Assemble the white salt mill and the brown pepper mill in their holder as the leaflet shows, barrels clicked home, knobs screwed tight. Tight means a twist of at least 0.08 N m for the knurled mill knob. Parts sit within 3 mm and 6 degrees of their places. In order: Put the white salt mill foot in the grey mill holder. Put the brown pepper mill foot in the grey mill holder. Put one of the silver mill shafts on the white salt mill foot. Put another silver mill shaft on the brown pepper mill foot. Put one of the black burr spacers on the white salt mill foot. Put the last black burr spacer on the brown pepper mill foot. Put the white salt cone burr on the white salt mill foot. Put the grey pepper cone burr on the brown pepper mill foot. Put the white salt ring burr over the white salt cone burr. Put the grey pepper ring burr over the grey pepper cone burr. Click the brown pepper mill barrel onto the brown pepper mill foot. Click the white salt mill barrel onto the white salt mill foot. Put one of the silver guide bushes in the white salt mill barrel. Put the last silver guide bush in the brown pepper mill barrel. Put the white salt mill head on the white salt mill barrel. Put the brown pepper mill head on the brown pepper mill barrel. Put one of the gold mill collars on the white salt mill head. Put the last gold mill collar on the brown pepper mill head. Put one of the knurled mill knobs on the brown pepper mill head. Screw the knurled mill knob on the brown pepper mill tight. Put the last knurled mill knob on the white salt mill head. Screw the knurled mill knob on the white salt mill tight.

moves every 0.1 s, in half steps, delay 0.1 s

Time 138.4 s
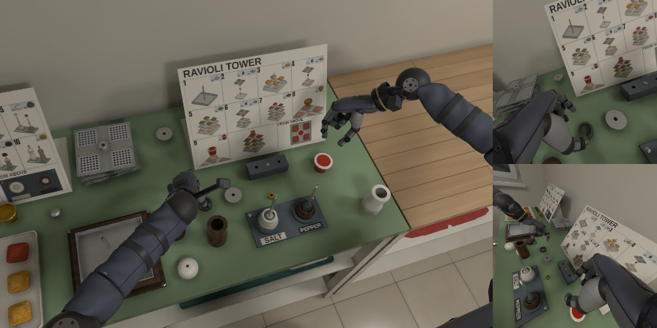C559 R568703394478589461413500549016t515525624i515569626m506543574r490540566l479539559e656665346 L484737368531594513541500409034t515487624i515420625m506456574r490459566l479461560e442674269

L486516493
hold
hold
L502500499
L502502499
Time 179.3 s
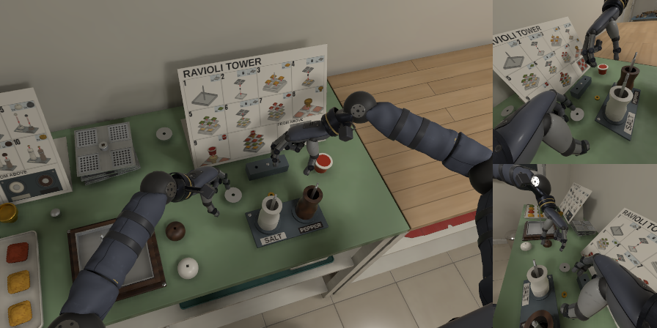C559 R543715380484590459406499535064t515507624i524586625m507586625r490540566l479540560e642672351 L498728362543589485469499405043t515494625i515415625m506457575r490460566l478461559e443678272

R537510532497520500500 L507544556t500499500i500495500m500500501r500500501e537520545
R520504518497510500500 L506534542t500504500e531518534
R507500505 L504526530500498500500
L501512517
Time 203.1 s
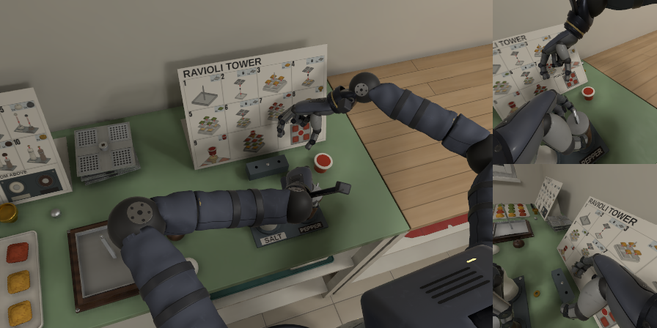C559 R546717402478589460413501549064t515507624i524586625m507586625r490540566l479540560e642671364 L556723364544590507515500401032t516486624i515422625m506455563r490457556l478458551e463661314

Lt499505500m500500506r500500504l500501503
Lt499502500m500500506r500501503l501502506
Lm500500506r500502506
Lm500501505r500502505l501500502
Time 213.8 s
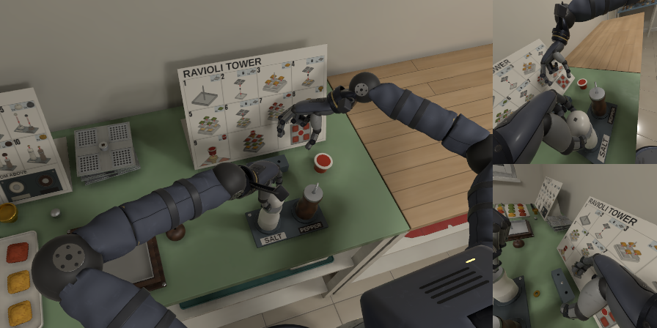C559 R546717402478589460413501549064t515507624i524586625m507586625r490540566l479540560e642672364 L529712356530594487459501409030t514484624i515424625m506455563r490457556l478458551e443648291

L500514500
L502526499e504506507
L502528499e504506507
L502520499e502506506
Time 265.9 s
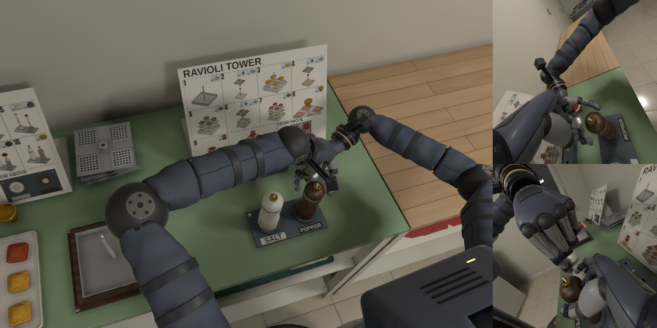C559 R556719366489545411401500512044t515506624i516587625m506543575r491540566l479539559e647693358 L554704367501600499422500437010t515471624i515436625m507455563r490457556l478459551e466644312

hold
hold
L499498498500502500500
Rt500504500i500496500
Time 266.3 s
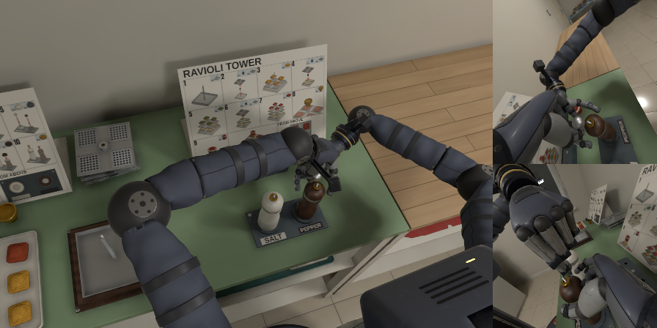C559 R556719366489545411401500512044t515506624i516587625m506543575r491540566l479539559e647693358 L554704367501600500422500437010t515471624i515436625m507455563r490457556l478459551e467644313

Rt500505500i500495500 L500500500
R498500501i500495500
Rt500504500i500495500
Rt500504500i500495500
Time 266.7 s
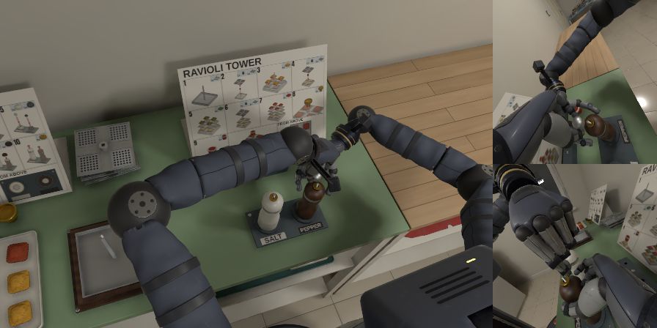C559 R556719366489545411401500512038t515510624i516583625m506543575r491540566l479539559e646693358 L554704367501600500421500438010t515471624i515436625m507455563r490457556l478459551e467645313

Ri500495500
Rt500499500i500495500
Ri500495500
Rt500504500i500497500m500500499
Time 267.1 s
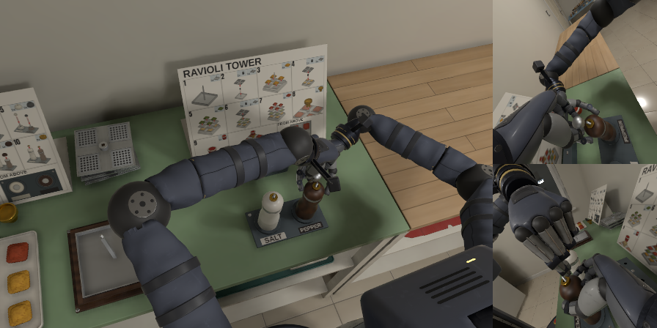C559 R556719366489545411401500512033t515512624i516577626m506543575r491540566l479539559e646693358 L554704367501600500421500438010t515471624i515436625m507455563r490457556l478459551e467645313

Rt500513499i500492499m500500497r499500498l500500498
Rt501520497i501487497r500500497
Ri501485497m500500497r500500497l501500497
Rt501519497i502482496m500500497r500500497
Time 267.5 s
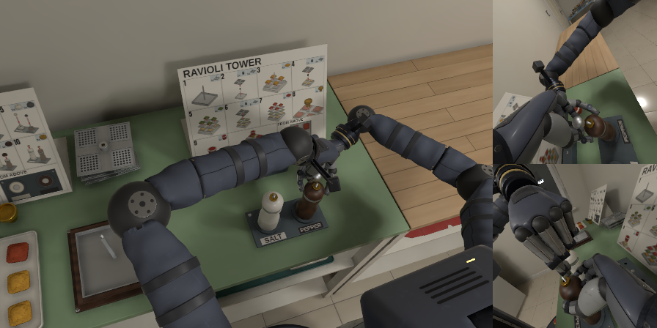C559 R556719366489545411401500512030t515514624i515576625m506543572r490540564l479539558e646693358 L554704367501600500421500438010t515471624i515436625m507455563r490457556l478459551e467645313

Rm500500497r500500497l501500498
Rm500500497r500500497l500500498
Rm500500497r500500497l500500498
hold
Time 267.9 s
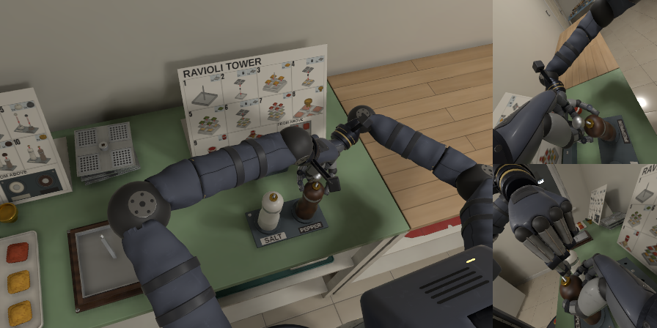C559 R556719366489545411401500512030t515515624i515576625m506544568r491540561l479539555e646693358 L554704367501600500421500438010t515471624i515436625m507455563r490457556l478459551e467645313

Rm500500497r500501497l500501498
hold
hold
Rm500501498r499501499l500501499 L503502495
L507504486
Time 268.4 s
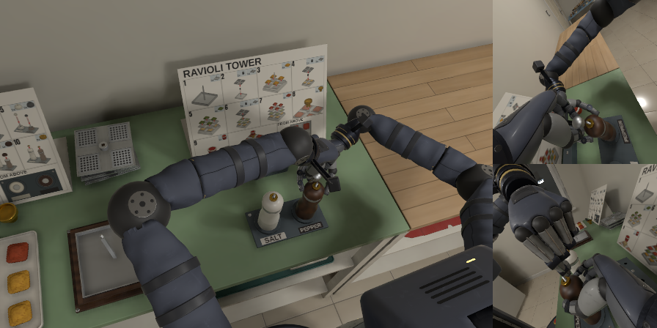C559 R556719366489545411401500512030t515515624i515576625m506544565r491541557l479540552e646693358 L554704367501600500421500438010t515471624i515436625m507455563r490457556l478459551e467645313

L507506486498500501500
Rm500501499r500502499l500501499 L505504491
L503504495
L503506497
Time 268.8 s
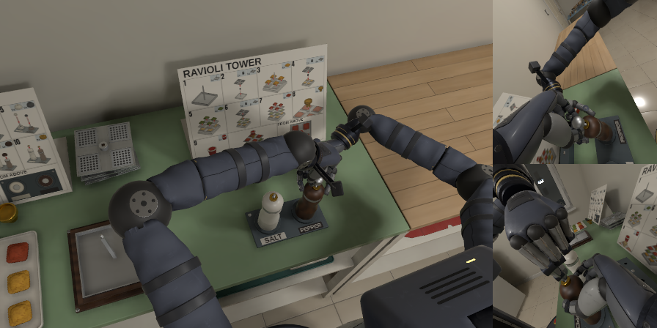C559 R556719366489545411401500512030t515515624i515576625m506545563r490542556l478541551e646693358 L556705365500600499422500438010t515471624i515436625m507455563r490457556l478459551e467644313

L502508499
L500510500
hold
hold
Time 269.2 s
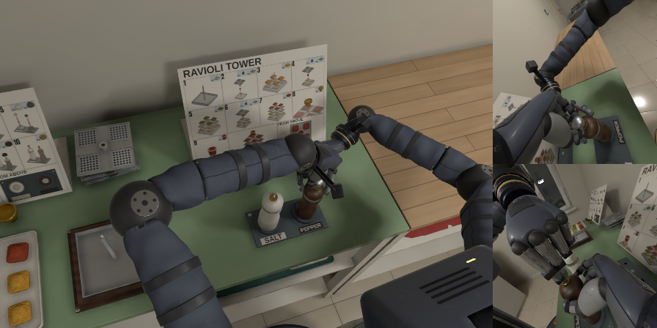C559 R556719366489545411401500512031t515515624i515576625m506545562r490543556l478542551e646693358 L556707365500600499421499438010t515471624i515436625m507455563r490457556l478459551e467645313

hold
L502502499
R502500499 L502504499
R503500500 L502504499
L500504500
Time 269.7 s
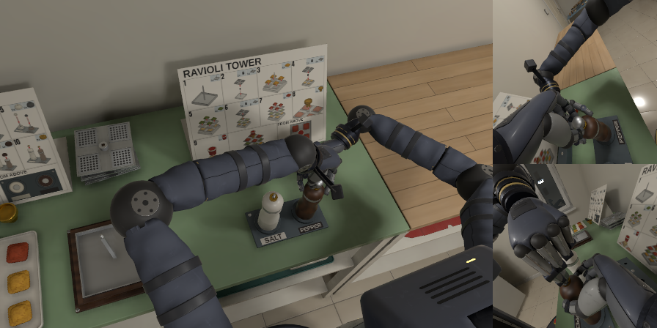C559 R556719366489545411401500512031t515515624i515576625m506545562r490543556l478542551e646693358 L556708365500600499422500438010t515471624i515436625m507455563r490457556l478459551e467645313

hold
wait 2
Lt501494498i501506498m500500501r500500501l500500501
Lt500504500i500496500m500500502r500501502l500501502
Lt500505500i500495500m500500503r500501502
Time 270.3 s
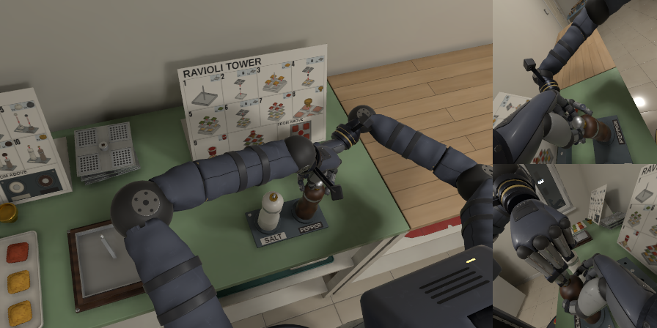C559 R556719366489545411401500512031t515515624i515576625m506545562r490543556l478542551e646693358 L556708365500600499421500438011t515471624i515435625m507455563r490458557l478459552e467646314

Lr500501502l501501502
Lm500500502r500500502
Lm500500502l501500502
Lt500499500i500502500r500500501
Lt500494499i500506499m500500502r500500501
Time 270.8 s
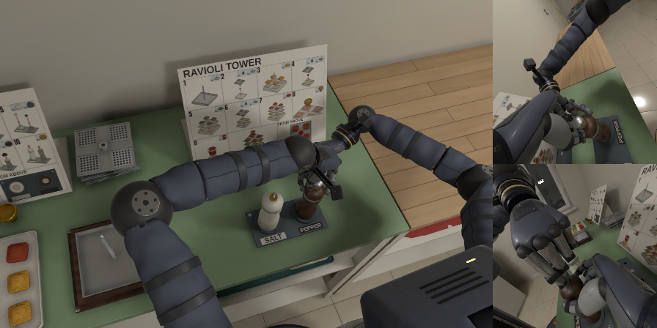C559 R556719366489545411401500512031t515515624i515576625m506545562r490543556l478542551e646693358 L556708365500600499421500438017t515476624i515431625m507455567r490458560l479460555e467646314

Lt501487498i501513498r500500501
Lt501484497i502515497l500500501
Lt498486497i503514497r500500501
Li503514496
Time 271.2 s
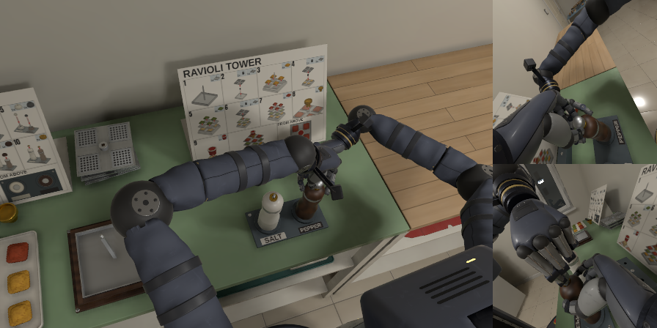C559 R556719366489545411401500512031t515515624i515576625m506545562r490543556l478542551e646693358 L556708365500600499421500438010t515470624i515436625m507456568r490458561l478460555e467646314

Lt497486497i503514496m500500501
Lt498486497i503515496
Lt498485497i504515496
Lt499484497i504516496
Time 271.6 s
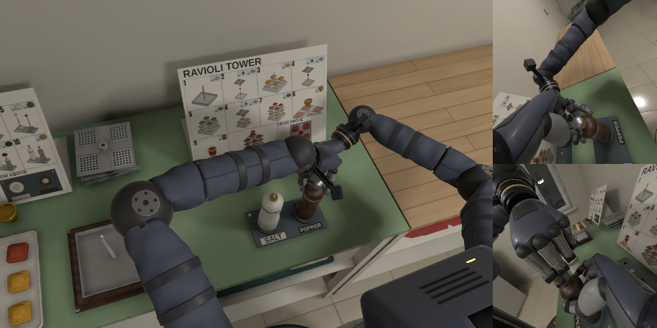C559 R556719366489545411401500512031t515515624i515576625m506545562r490543556l478542551e646693358 L556708365500600499422500438008t510469624i519436626m507456569r490458561l478460556e467645314

Lt500483497i503516495
Li501516495
Lt503485497
Lt498500500i502502499
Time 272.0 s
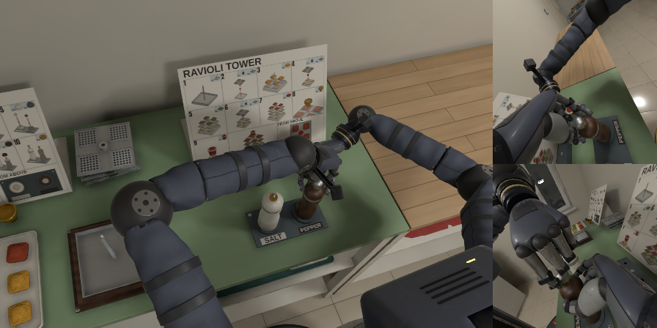C559 R556719366489545411401500512031t515515624i515576625m506545562r490543556l478542551e646693358 L556708365500600499422500438001t503465624i527440626m507456569r490458561l478460556e467645313

Lt496503501i503499500
Li503498500
Lt501505500i499496500
Lt508507500i493493500
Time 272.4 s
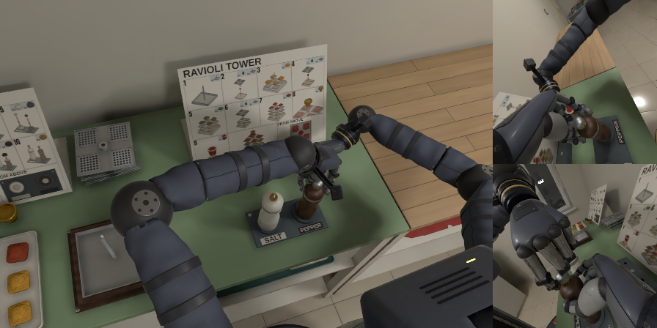C559 R556719366489545411401500512031t515515624i515576625m506545562r490543556l478542551e646693358 L556708365500600499421499438005t499467625i531439625m507456569r490458561l478460556e467646314

Lt513508500i487493500
Lt513506500i487495500r500500501
Lt508499499i492502499
Lt504491498i498509498
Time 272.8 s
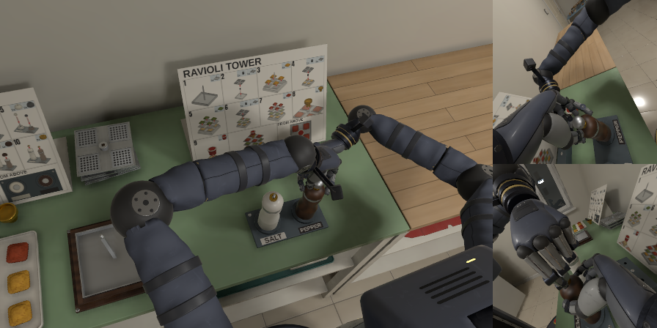C559 R556719366489545411401500512031t515515624i515576625m506545562r490543556l478542551e646693358 L556708365500600499421500438016t513475625i517432625m507456569r490459562l478460556e467646314

Lt502485497i501515497
Lt498486497i502515497
hold
Lt498487496i503514496
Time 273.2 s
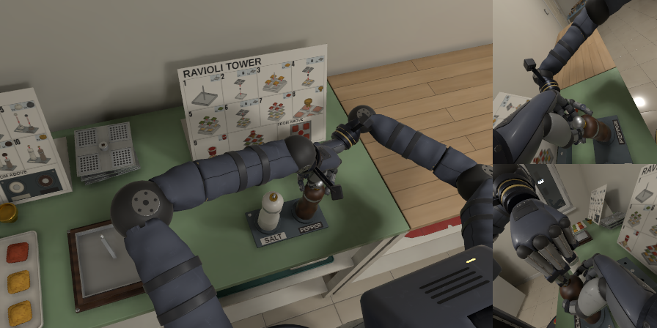C559 R556719366489545411401500512031t515515624i515576625m506545562r490543556l478542551e646693358 L556708365500600499421500438009t514470624i515436625m507456569r490458562l478460556e467646314

Lt498486497i504514496
Lt498485497i504515496
Lt498484497i504515496
Lt500484497i503516496
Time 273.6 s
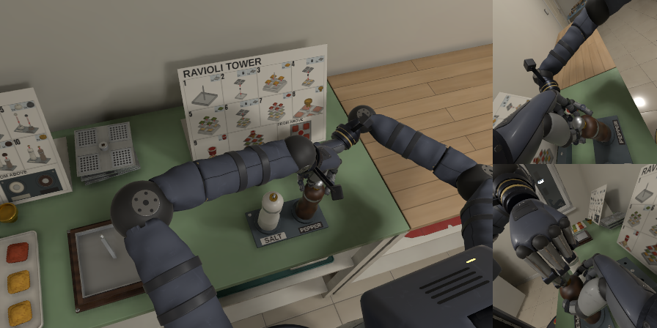C559 R556719366489545411401500512031t515515624i515576625m506545562r490543556l478542551e646693358 L556708365500600499421500438008t508469624i520437626m507456569r490458562l478460556e467645314

Lt501483497
Li500516495
L500502500t498498500i503503499
Lt497501500i504500499
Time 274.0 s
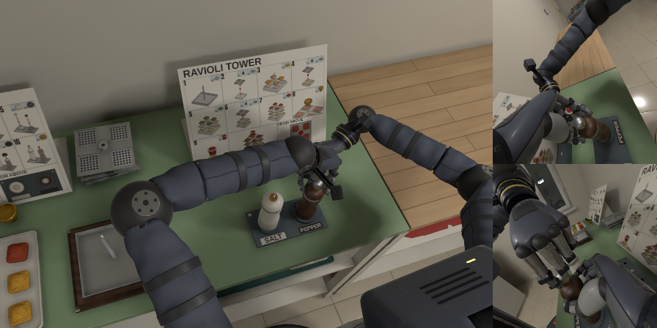C559 R556719366489545411401500512031t515515624i515576625m506545562r490543556l478542551e646693358 L556708365500600499422500438001t502464624i528441626m507456569r490458562l478460556e467645313

Lt496503500i504498500
Lt499504500i501497500
Lt504507500i495494500
Lt511508500i489493500
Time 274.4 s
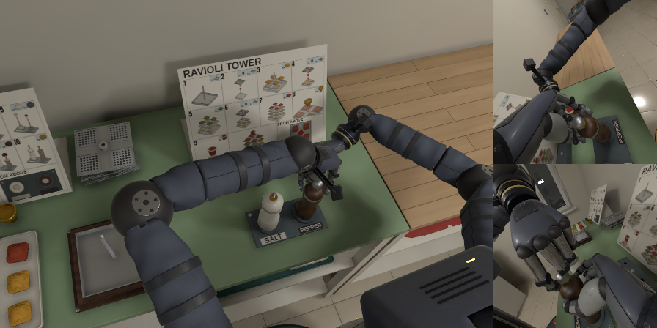C559 R556719366489545411401500512031t515515624i515576625m506545562r490543556l478542551e646693358 L556708365500600499422499438006t500468624i531438625m507456569r490458562l478460556e467646314

Lt514506500i486494500
Lt511501500i490499500
Lt506494499i496506499
Lt503487498i500513498
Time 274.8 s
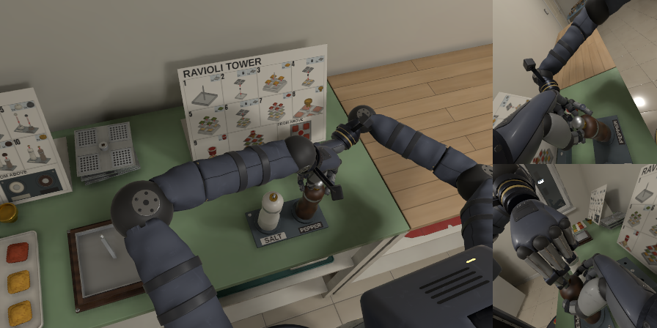C559 R556719366489545411401500512031t515515624i515576625m506545562r490543556l478542551e646693358 L556708365500600499421500438015t514474624i516433625m507456569r490458562l478460556e467646314

Lt501485497i501515497
Lt498487497i502514496
Li503514496
Lt497486496
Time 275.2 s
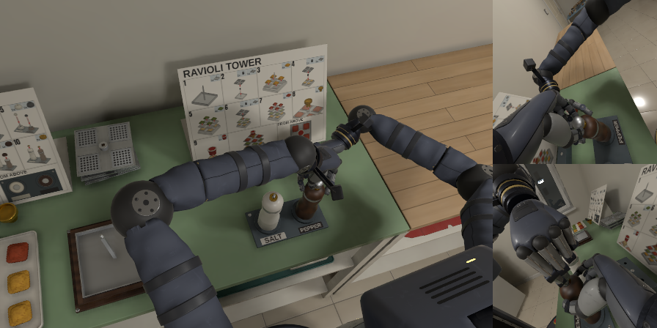C559 R556719366489545411401500512031t515515624i515576625m506545562r490543556l478542551e646693358 L556708365500600499421500438009t514470624i516436626m507456569r490458562l478460556e467646314

Lt498485496i504514495
Lt498484497i504515496
Lt498484497i503515495
Lt500483497i502516495
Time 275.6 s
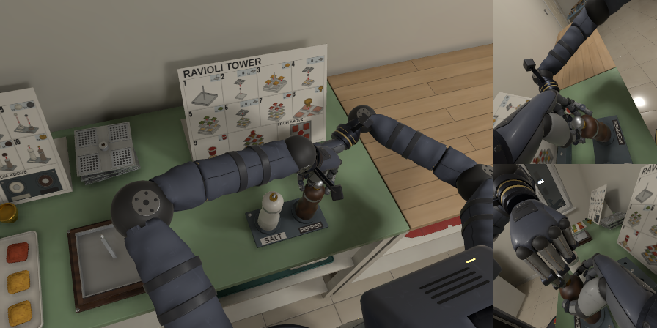C559 R556719366489545411401500512031t515515624i515576625m506545562r490543556l478542551e646693358 L556708365500600499421500438007t508469624i522437626m507456569r490458562l478460556e467646314

Lt502483497
Li498515496
Lt497500500i502501500
Lt496503500i504499500
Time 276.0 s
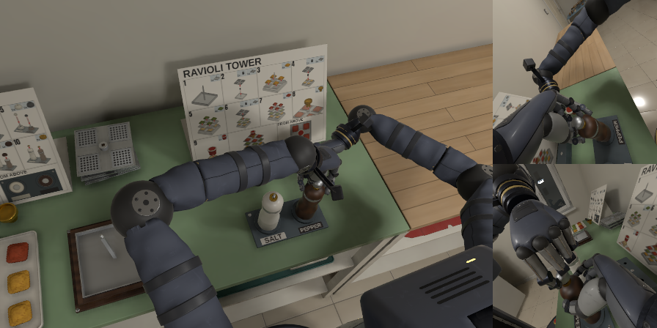C559 R556719366489545411401500512031t515515624i515576625m506545562r490543556l478542551e646693358 L556708365500600499421500438001t502464624i527441626m507456569r490458562l478460556e467646314

Lt497503500i504498499
Lt502506500i499495500
Lt509508500i492493500
Lt514507500i487493500
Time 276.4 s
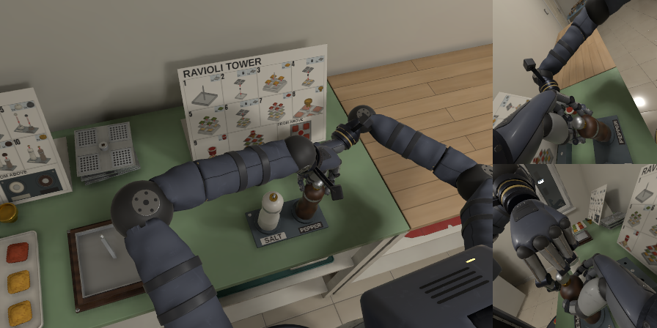C559 R556719366489545411401500512031t515515624i515576625m506545562r490543556l478542551e646693358 L556708365500600499422500438008t501469624i529437625m507456569r490458562l478460556e467646314

Lt512504500i487497500
Lt508497500i493503500
Lt503490498i498511498
Lt502485497i501515497
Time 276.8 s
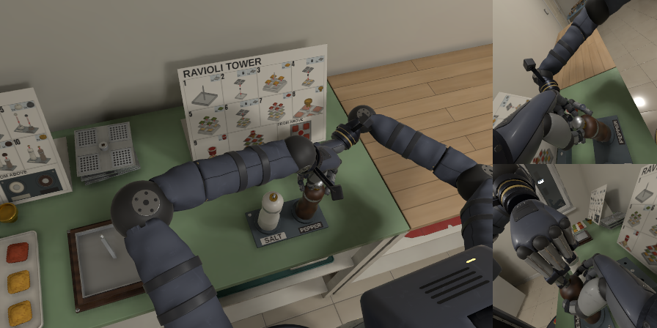C559 R556719366489545411401500512031t515515624i515576625m506545562r490543556l478542551e646693358 L556708365500600499421500438012t515472624i516434625m507456569r490458562l478460556e467646314

Lt498486497i502514496
Li503514496
Lt497486497
Rt500519497 Li504514496
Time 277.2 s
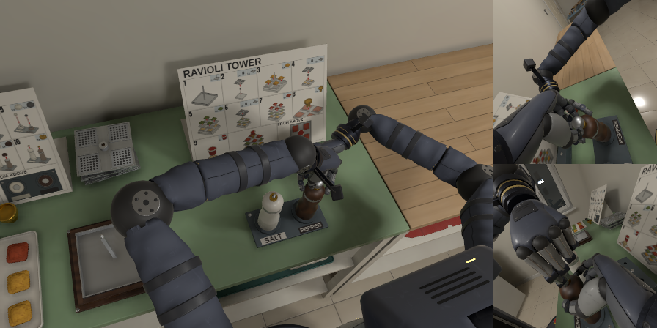C559 R556719366489545411401500512031t515515624i515576625m506545562r490543556l478542551e646693358 L556708365500600499421500438009t513470624i516436626m507456569r490458562l478460556e467646314

Lt498485497i504515496
Lt499484497i504516496
Lt499484497
Lt501483497i500516495
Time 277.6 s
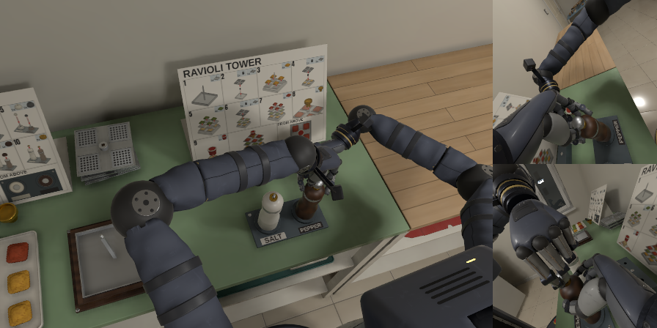C559 R556719366489545411401500512031t515515624i515576625m506545562r490543556l478542551e646693358 L556708365500600499421500438006t506468625i523438626m507456569r490458562l478460556e467646314

Li499516495
Lt497498500i503503500
Lt496502500i504500500
Lt496503500i504498499
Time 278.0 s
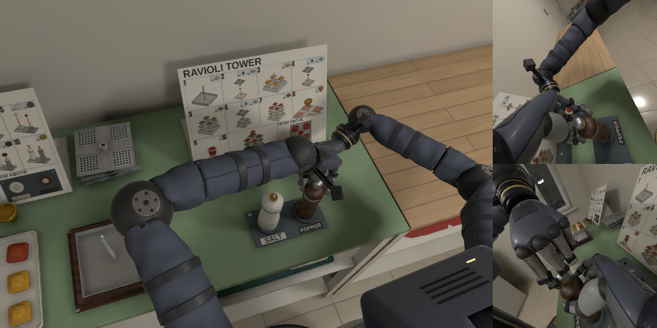C559 R556719366489545411401500512031t515515624i515576625m506545562r490543556l478542551e646693358 L556708365500600499421500438001t501465624i528441626m507456569r490458562l478460556e467645314

Lt500505500i501496499
Lt506507500i494493500
Lt512508500i488492500
Lt514506500i487495500
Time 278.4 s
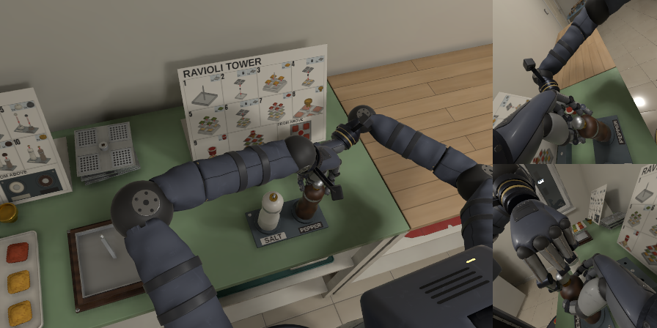C559 R556719366489545411401500512031t515515624i515576625m506545562r490543556l478542551e646693358 L556708365500600499421500438010t503471624i527435625m507456569r490458562l478460556e467646314

Lt510501500i491500500
Lt505493499i496508499
Lt502486497i500514497
Lt502485497i502515497
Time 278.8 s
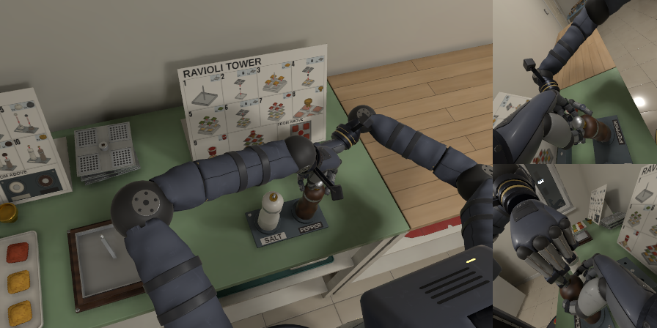C559 R556719366489545411401500512031t515515624i515576625m506545562r490543556l478542551e646693358 L556708365500600499421500438011t515471624i515435625m507456569r490458562l478460556e467646314

Lt498487497
Lt497487497i503514496
Lt497486496i504514495
Lt497485496i504515495
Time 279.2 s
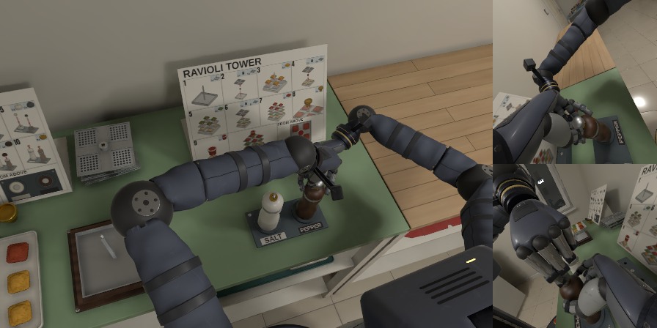C559 R556719366489545411401500512030t515515624i515576625m506545562r490543556l478542551e646693358 L556708365500600499422500438009t512470624i516436626m507456569r490458562l478460556e467646314

Lt498484497i504515496
Lt500483497i503515496
Lt501483498i502516496
hold
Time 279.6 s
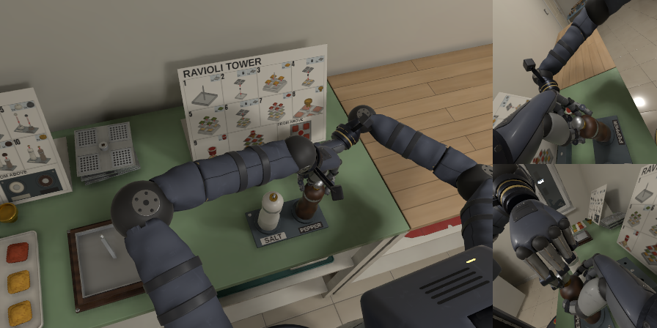C559 R556719366489545411401500512031t515515624i515576625m506545562r490543556l478542551e646693358 L556708365500600499421500438005t505467624i525439626m507456569r490458562l478460556e467646314

Li497515495
Lt497501500i502500500
Lt495503500i504498500
Lt498504500i503497500
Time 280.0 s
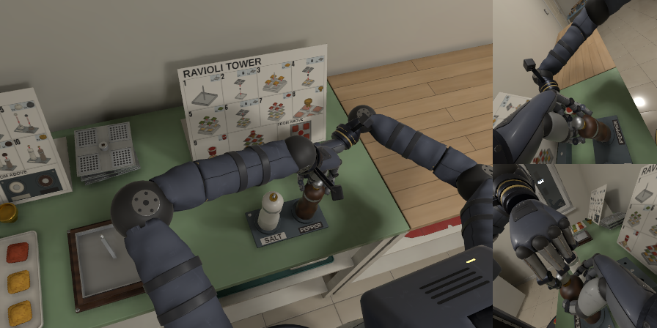C559 R556719366489545411401500512031t515515624i515576625m506545562r490543556l478542551e646693358 L556708365500600499422500438002t501465624i529440626m507456569r490458562l478460556e467645314

Lt503506500i497494500
Lt510508500i490493500
Lt514507500i487494500
Lt512503499i489498499
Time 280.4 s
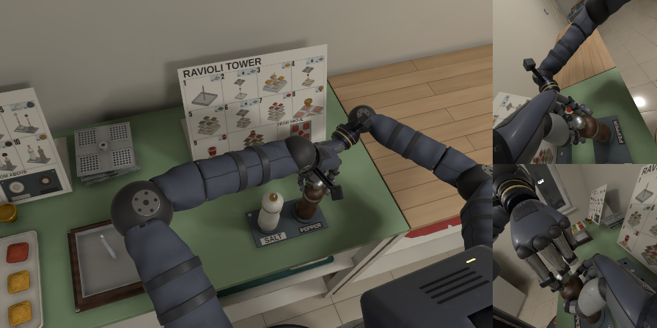C559 R556719366489545411401500512031t515515624i515576625m506545562r490543556l478542551e646693358 L556708365500600499422500438013t506472625i523433626m507456569r490458562l478460556e467646314

Lt507496499i495505499
Lt503488498i499512498
Lt501485497i501515497
Lt498487497i502514496
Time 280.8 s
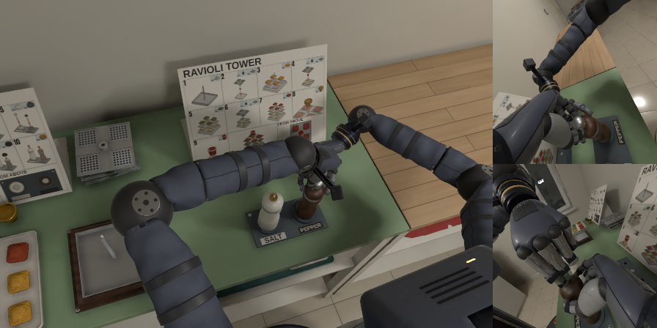C559 R556719366489545411401500512031t515515624i515576625m506545562r490543556l478542551e646693358 L556708365500600499421500438010t515471624i515435625m507456569r490458562l478460556e467646314

Lt498487497i503514496
Lt498486497i504514496
Lt498485497i504515496
Lt498485497i504515496
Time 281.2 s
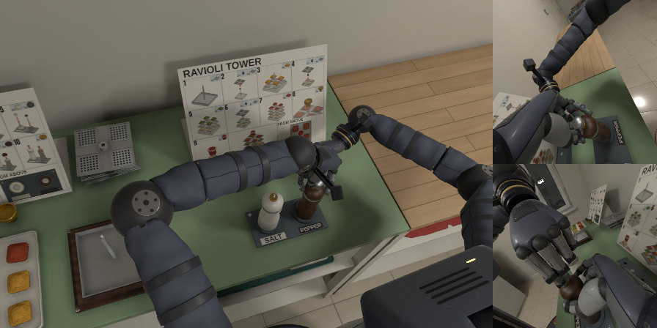C559 R556719366489545411401500512031t515515624i515576625m506545562r490543556l478542551e646693358 L556708365500600499421500438009t512470624i518436626m507456569r490458562l478460556e467646314

Lt499484497
Lt500483497i502516495
Lt501483497
Li499516495
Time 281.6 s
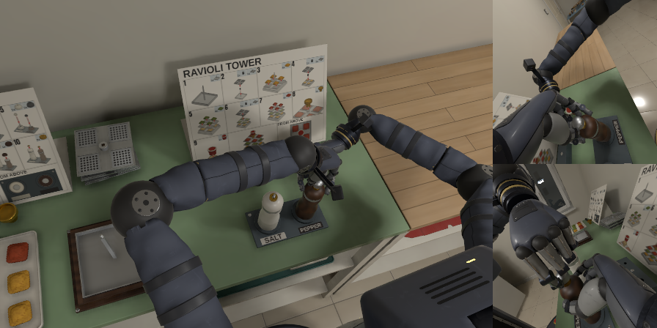C559 R556719366489545411401500512031t515515624i515576625m506545562r490543556l478542551e646693358 L556708365500600499422500438004t504466624i525439626m507456569r490458562l478460556e467645314

Lt497499500i502502500
Lt496502500i504499500
Lt497503501i504498500
Lt501505500i500496499
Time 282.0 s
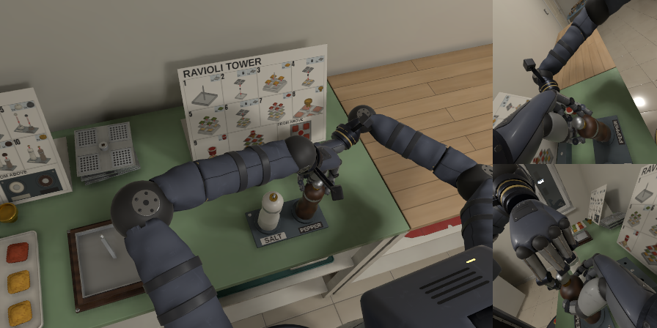C559 R556719366489545411401500512031t515515624i515576625m506545562r490543556l478542551e646693358 L556708365500600499422500438003t499466624i530440626m507456569r490458562l478460556e467645314

Lt508507500i493493500
Lt513508499i487493500
Lt513506499i487495500
Lt509500499i492502499
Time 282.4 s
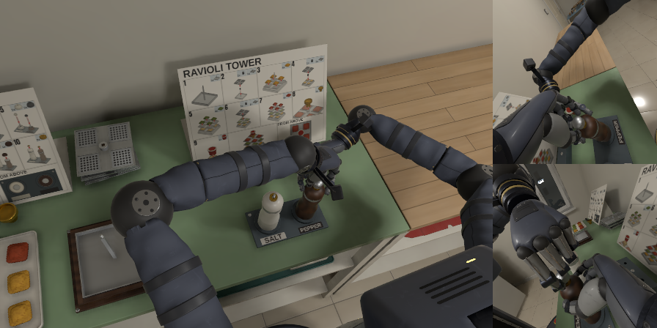C559 R556719366489545411401500512031t515515624i515576625m506545562r490543556l478542551e646693358 L556708365500600499421500438014t509473624i521432626m507456569r490458562l478460556e467646314

Lt504491499i497509499
Lt502485497i501515497
Lt498486497i502515496
hold
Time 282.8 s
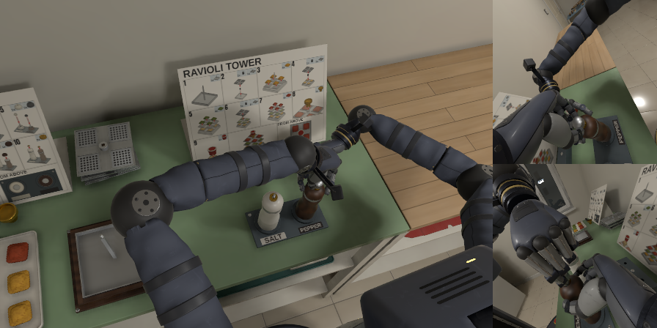C559 R556719366489545411401500512031t515515624i515576625m506545562r490543556l478542551e646693358 L556708365500600499421500438010t515471624i515436625m507456569r490458562l478460556e467646314

Lt498487497i503514496
Lt498486497i504514496
Lt498485497i505515496
Lt498484497i504515496
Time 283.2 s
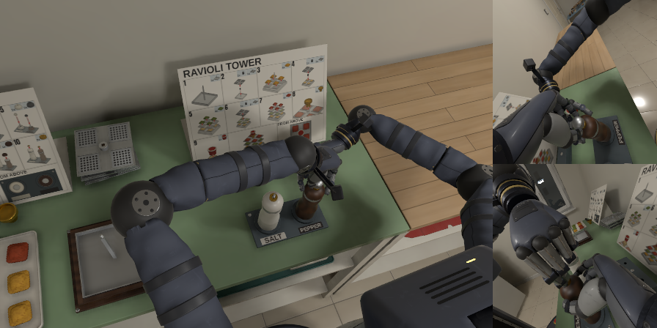C559 R556719366489545411401500512031t515515624i515576625m506545562r490543556l478542551e646693358 L556708365500600499421500438009t511470624i518436626m507456569r490458562l478460556e467646314

Lt499484497i502516496
Lt501483497i501516495
hold
Lt498498500i503503499
